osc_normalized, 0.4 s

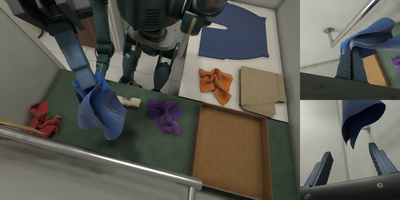R 494 47 1030, 15 68 72, 98 -22 0, 65. L 521 118 1350, 52 60 -61, -41 -45 -79, 2. Base. Camera 577 235 1530, -34 -11 -93, -41 91 5

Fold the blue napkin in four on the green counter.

[0.000, 0.000, 0.000, 0.000, 0.000, 0.000, -0.17, 0.000, 0.000, 0.000, 0.000, 0.000, 0.000, 1.00, 0.000, 0.000, 0.000]
